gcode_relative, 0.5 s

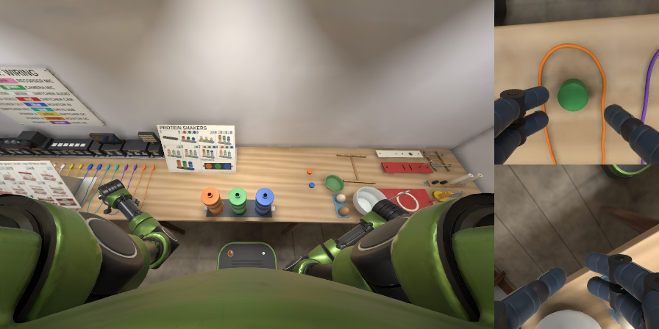R 193 -519 165, 0 0 -100, 48 88 1, 16, tips 0 -17 145, 12 16 147, -12 16 147. L 368 634 50, 0 0 -100, 18 98 0, 46, tips 0 32 145, 12 -31 147, -12 -31 147. Base. Camera 99 1 924, 51 0 -86, 0 -100 0

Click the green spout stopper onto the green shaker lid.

T2 G91 G1 X-0.3 Y0.7 Z-16.3 A0.0 B0.0 C0.0 S17.3
T2 M100 (thumb) 0.0 -15.5 -0.4
T2 M100 (index) 0.0 16.3 -0.6
T2 M100 (middle) 0.0 15.7 -0.4
